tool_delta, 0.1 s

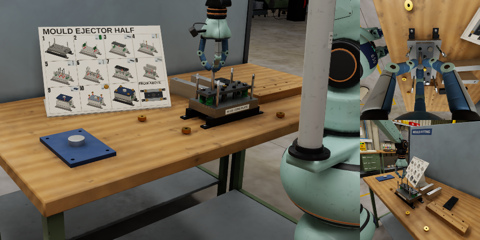R 117 299 1284, 1 100 0, -14 0 99, 11, tips 0 -13 147, 12 7 146, -12 7 146. Base. Camera 1380, 1 35 94, 100 -4 0

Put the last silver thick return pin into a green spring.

R505498501500500500489t500503498i496498498m504497498 B500500500
